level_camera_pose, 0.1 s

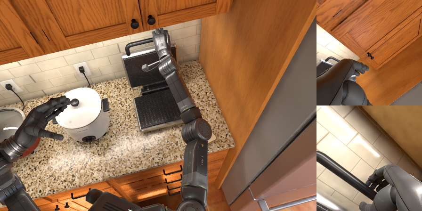R -81 869 908, -13 60 79, -15 -80 58, 36, tips 15 21 124, 21 72 125, 4 72 125, -13 73 122, -27 75 109. L -327 590 333, 100 -8 5, 6 11 -99, 96, tips 15 12 123, 21 -106 124, 4 -106 125, -13 -107 122, -28 -104 102. Camera 1232, -7 85 52, 100 9 0
R480717477487560579485420558036t500500500i500500500m500500500r500500500l500500500 L418648333600492505506511401096t500500500i500500500m500500500r500500500l500500500

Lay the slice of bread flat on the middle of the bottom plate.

R480716475487560579485420558040t500499500i500502500m500502500r500501500l500502500
